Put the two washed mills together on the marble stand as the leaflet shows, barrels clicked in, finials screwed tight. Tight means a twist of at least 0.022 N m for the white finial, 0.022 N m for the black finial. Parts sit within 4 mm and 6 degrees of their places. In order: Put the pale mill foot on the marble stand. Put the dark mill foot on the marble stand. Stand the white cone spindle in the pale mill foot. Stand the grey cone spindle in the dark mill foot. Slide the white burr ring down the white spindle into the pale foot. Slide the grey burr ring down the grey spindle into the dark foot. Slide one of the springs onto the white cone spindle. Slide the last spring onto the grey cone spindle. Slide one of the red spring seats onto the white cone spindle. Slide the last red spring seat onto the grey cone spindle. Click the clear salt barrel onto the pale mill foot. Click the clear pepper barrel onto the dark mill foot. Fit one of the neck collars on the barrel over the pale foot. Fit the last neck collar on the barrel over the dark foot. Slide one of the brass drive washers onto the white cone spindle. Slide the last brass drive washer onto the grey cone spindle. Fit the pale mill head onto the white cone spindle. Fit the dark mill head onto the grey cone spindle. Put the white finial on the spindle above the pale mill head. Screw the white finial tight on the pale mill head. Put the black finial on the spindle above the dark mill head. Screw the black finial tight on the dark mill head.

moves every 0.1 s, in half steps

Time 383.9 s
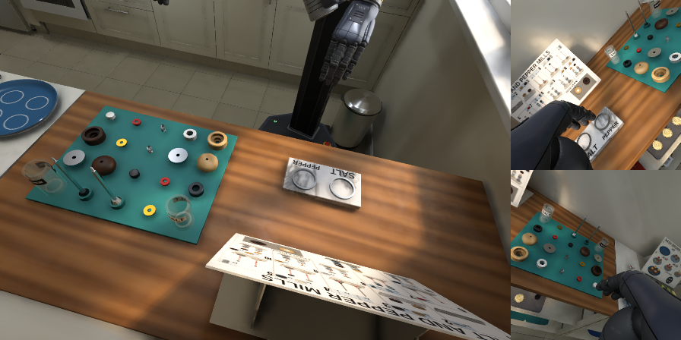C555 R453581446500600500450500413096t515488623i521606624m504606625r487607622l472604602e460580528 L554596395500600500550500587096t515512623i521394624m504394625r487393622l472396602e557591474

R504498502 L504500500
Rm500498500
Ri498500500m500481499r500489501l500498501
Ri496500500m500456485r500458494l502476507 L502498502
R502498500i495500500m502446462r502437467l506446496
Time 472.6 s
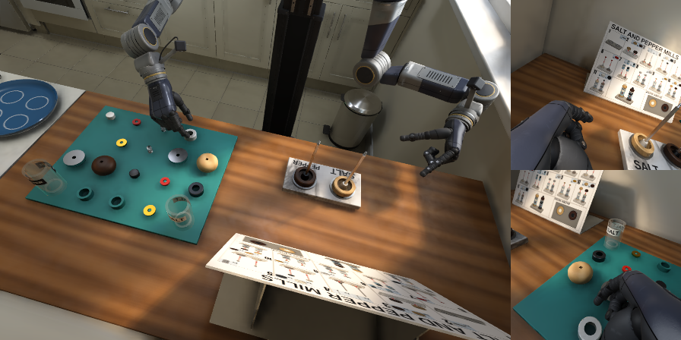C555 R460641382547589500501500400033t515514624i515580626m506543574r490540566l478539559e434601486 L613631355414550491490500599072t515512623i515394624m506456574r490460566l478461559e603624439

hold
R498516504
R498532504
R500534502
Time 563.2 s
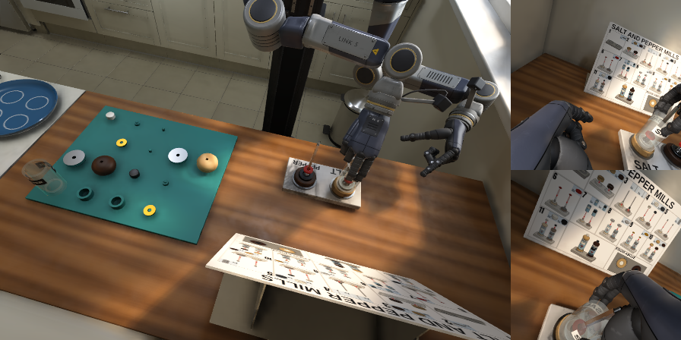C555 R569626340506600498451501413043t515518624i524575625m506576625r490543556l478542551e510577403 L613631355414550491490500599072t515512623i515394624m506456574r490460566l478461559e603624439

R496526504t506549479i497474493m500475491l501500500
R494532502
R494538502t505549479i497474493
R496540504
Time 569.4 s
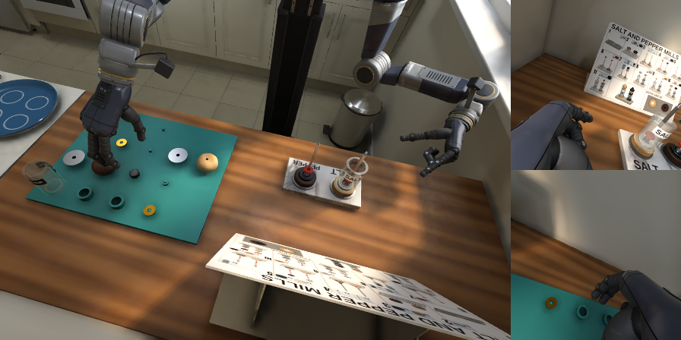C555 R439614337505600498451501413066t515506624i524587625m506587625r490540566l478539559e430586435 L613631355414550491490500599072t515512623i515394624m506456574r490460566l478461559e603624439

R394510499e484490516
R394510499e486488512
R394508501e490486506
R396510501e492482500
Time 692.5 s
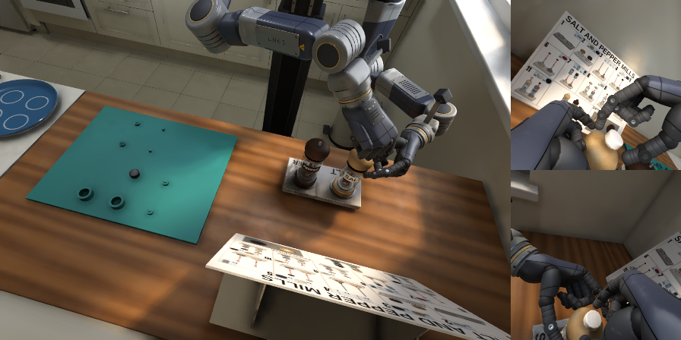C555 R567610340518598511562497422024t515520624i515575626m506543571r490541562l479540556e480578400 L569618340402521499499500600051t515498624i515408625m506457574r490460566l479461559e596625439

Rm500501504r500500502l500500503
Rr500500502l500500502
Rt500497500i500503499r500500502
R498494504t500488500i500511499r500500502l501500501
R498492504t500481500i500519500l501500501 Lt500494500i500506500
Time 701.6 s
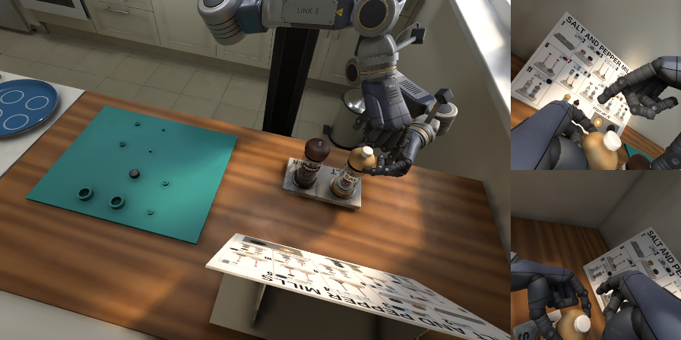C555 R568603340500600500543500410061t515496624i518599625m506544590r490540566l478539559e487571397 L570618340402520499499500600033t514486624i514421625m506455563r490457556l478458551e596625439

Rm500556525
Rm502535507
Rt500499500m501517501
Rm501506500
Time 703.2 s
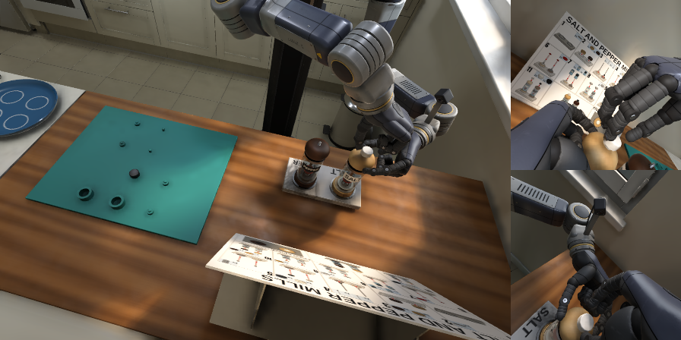C555 R568606339500600500600500501031t515524625i523571626m506570625r490540566l478539559e497565397 L570618340402520499499500600033t514486624i514421625m506455563r490457556l478458551e596625439

R498518504t500504499i500495499m500496499r500500499l501500499
R496520504500496500500t500501500i500500499m500499500r500500501l501500500
R496516502m500501500r500500501
R496510502
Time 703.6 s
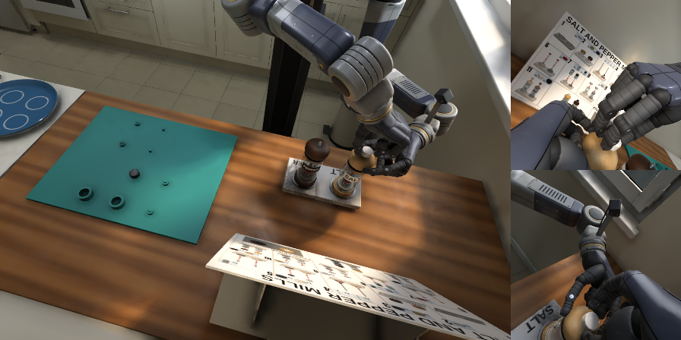C555 R568610340500600500600500510028t515525624i523568625m506568625r490540566l479539559e500565397 L570618340402521499499500600033t514486624i515421625m506455563r490457556l478458551e596625439

hold
hold
R498498504t500503500i500499500m500498500
Rt500506500i500497500m500496500
Rm500496500
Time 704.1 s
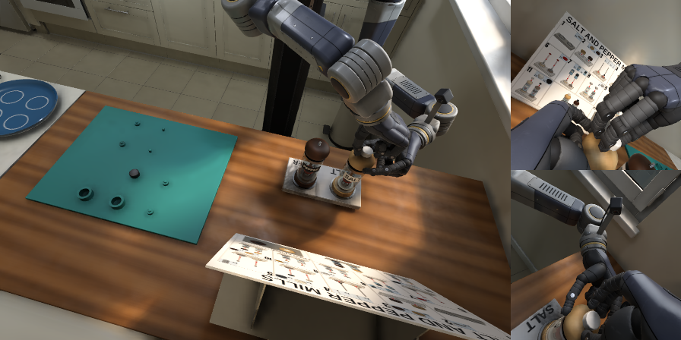C555 R568610340500600500600500510025t515527625i523568625m506567625r490540566l479539560e500565397 L570618340402520499499500600033t514486624i515421625m506455563r490457556l478458551e596625439

Rt500505500i500497500m500495500
Rt500500499i500497500m500496500
Ri500497500
Rt500499500i500497501m501500500
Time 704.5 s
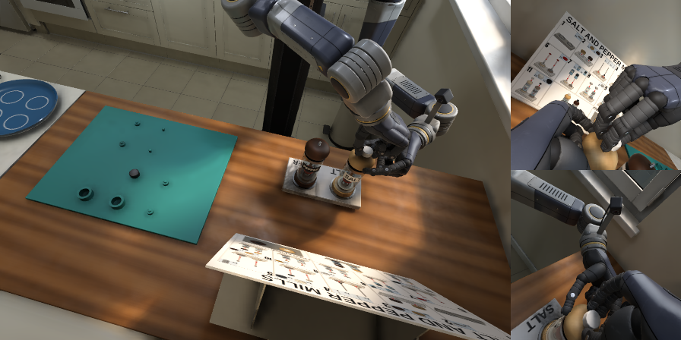C555 R568610340500600500600500510020t515528624i523564625m506563625r490540566l479539560e500565397 L570618340402520499499500600033t514486624i515421625m506455563r490457556l478458551e596625439

Rt500503500i500501500m500499500
Rt501507499i500500499m500497499r500500498l500501498
Rt501506499m500498499r500500497l500500497
R498498504500502500500i500498500m500497499r500500497
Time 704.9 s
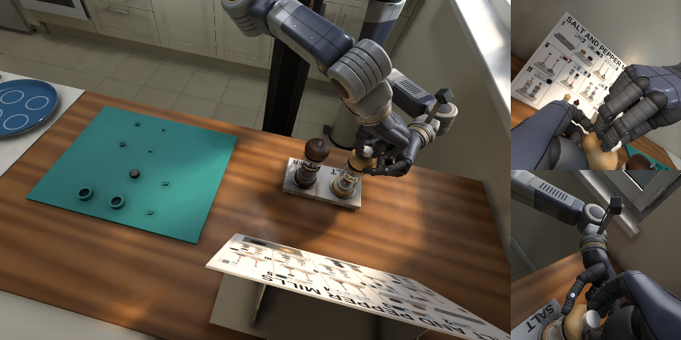C555 R568610340500600500600500510019t515530624i523565625m506563625r490540565l479539558e500565397 L570618340402520499499500600033t514486624i515421625m506455563r490457556l478458551e596625439

R498498502500522500500t500504499r500500497l500500498
R498500502498548500500t500505499i500497500r500500497l500501498e438532500
R498498504498562500500t500506499m500497499
R498498506500570500500r500501498l501501498
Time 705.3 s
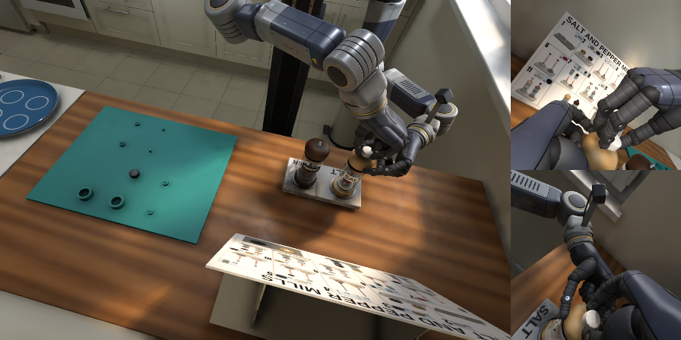C555 R568610339499600500598500480018t515530624i524564625m506562625r490540561l478540555e489571397 L570618340402521499499500600033t514486624i514421625m506455563r490457556l478458551e596625439

R500500506500578498500t500507498m500496499r500501498e472542512
R502500504500586498500t500508498i499497499r500501498l500501498e500558520
R500498502500594498500t501508498r500501498l500501498e530558522
R500498502500602500500r500501498
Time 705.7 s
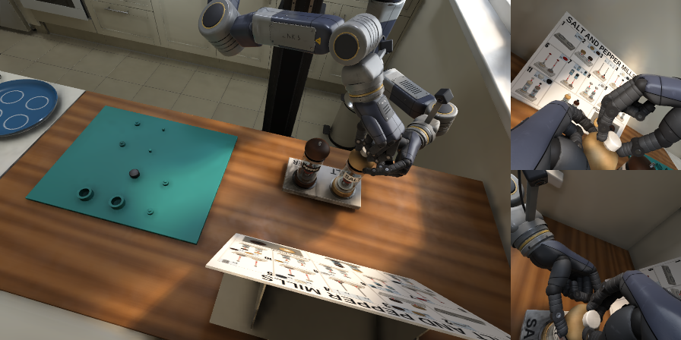C555 R568610340500600500574500432017t515530624i523563625m506562625r490541559l478541553e488581401 L570618340402520499499500600033t514486624i515421625m506455563r490457556l478458551e596625439

R500498502500606500500r500501498l500501498
R500498502500608500500
R500498502500608500500
R500498502500608502500
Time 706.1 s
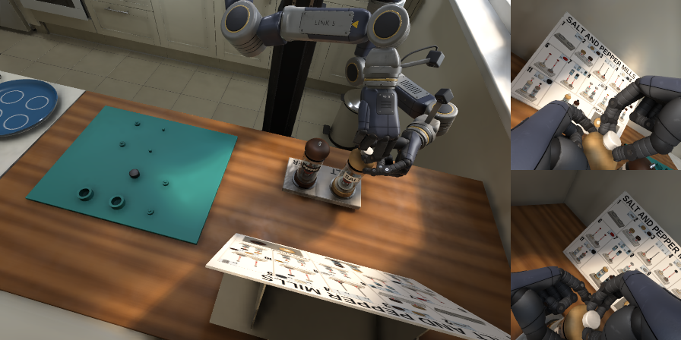C555 R568610340501600500494500400017t515530624i523563625m506562625r490542557l478542551e501580402 L570618340402521499499500600033t514486624i514421625m506455563r490457556l478458551e596625439

R500498504500596502500r500501499
R498496504500580502500
R498496502502570500500
R498498504502548500500
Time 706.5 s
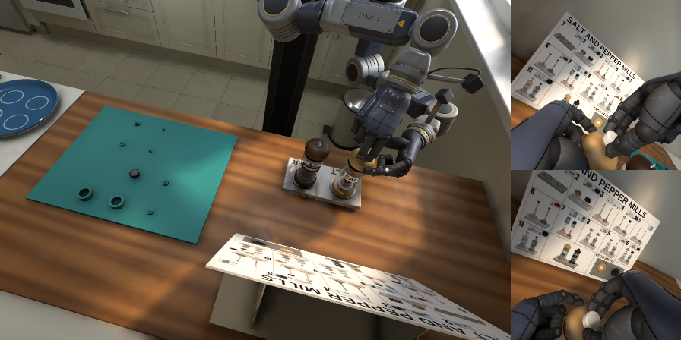C555 R568610339500600500441500419017t514530624i523563625m506562625r490543556l478542551e521570406 L570618339402520499499500600033t514486624i514421625m506455563r490457556l478458551e596625439

hold
R496496504500504500500
hold
hold
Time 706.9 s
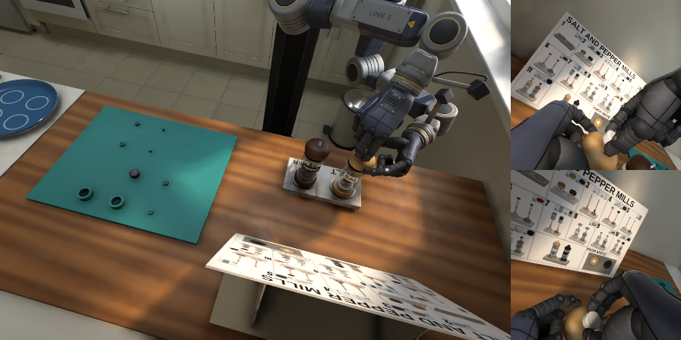C555 R568610339501600499430500429018t514530624i523563625m506562625r490543556l478542551e524568407 L570618339402521499499500600033t514486624i514420625m506455563r490457556l478458551e596625439

Rt502508498
Rt501503499i500499499m500499499
Rt500499500i500501500m500501500
Rt500498500i500502500m500502500
Rt500497500i500504500m500503500
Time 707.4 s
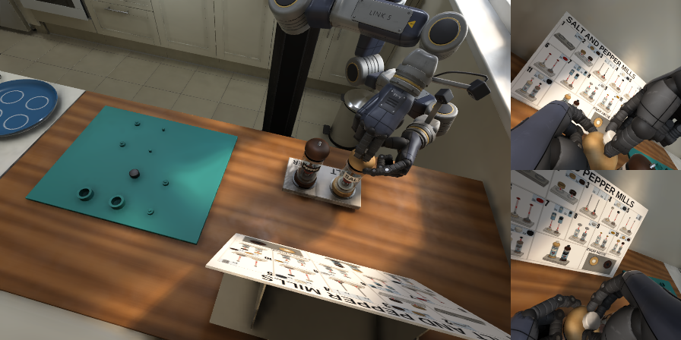C555 R568610339500600499430500429020t514528625i523564625m506563625r490543556l478542551e524568407 L570618339402521499499500600033t514486624i514421625m506455563r490457556l478458551e596625439

Rt500497500i500505500m500504500
Rt500497500i500502500m500504500
Rt501499500i500501501m500504500r500498503l500498503
R498500504r500497504l500499503
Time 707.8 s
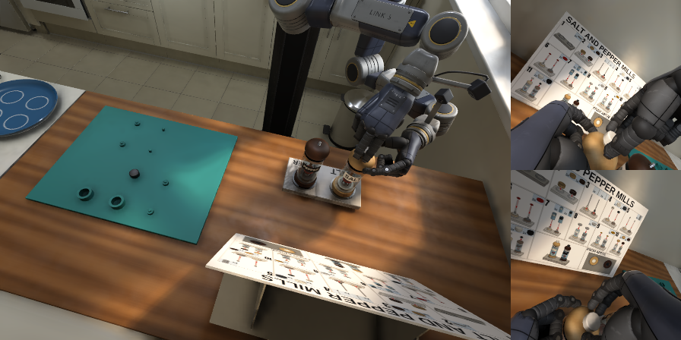C555 R568610339500600500430500429028t514524625i523568625m507568625r490542557l478542551e524567407 L570618340402521499499500600033t514486624i514421625m506455563r490457556l478458551e596625439

R498500504500476500500r500498506l501498505
R498500504500448500500l500499503
R496500504500434500500i500501500l500500503e422546479
R496498504500420500500r500500502l500500502
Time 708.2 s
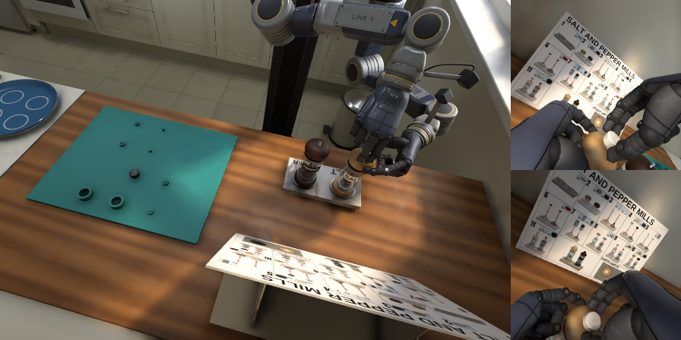C555 R568610340500600500450500413029t514524625i523568626m507569625r490540562l478540556e513575404 L570618340402520499499500600033t514486624i514421625m506455563r490457556l478458551e596625439

R498500504500404500500r500500502
R500500502500394500500r500500502l500500502e410534493
R500498502500392500500r500500502
R498498502500396500500l501500501
